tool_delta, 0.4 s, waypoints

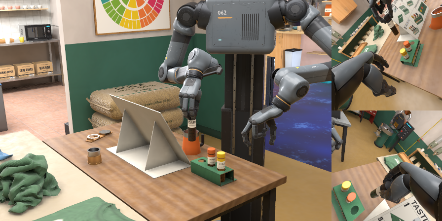R 89 398 1386, 0 100 0, -45 0 -89, 22, tips 17 27 123, 25 64 124, 6 66 124, -14 42 57. L 312 463 1247, 0 100 -1, 100 0 -1, 62, tips 17 -7 124, 27 -86 125, 6 -87 125, -13 -40 66. Base. Camera 1459, -1 26 96, 100 3 0

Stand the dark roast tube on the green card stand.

R517443557501500512485t503524492i499487496m500487495r500499501 L500500500500500500501t500500500i500500500m500500500r500500500 B500500500
